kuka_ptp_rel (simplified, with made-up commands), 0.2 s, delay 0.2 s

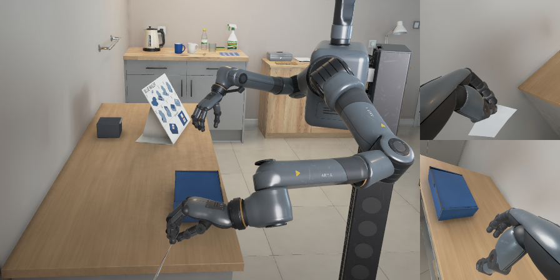R joints 25 51 -33 122 61 -67 -3, 518 -107 996, 1 1 -100, 54 84 1, 57, tips 17 10 124, 27 84 124, 6 84 124, -16 83 121. L joints -43 44 49 97 116 -36 -58, 332 699 1010, 58 9 -81, -80 -11 -59, 0, tips 17 -40 123, 24 -53 124, 6 -55 124, -13 -52 120. Torso joints 738. Base. Camera 37 1456 1519, 27 -90 -34, -95 -30 3

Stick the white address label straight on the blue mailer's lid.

R: GRIP(57.6)
L: PTP_REL {A1 0.10, A2 0.09, A3 -0.15, A4 -0.06, A5 -0.08, A6 0.11, A7 0.06}
L: SET_middle({middle_x 0.0, middle_y 1.2, middle_z -0.3})
SET_base({forward -0.4, left 0.0, turn_left 4.68})
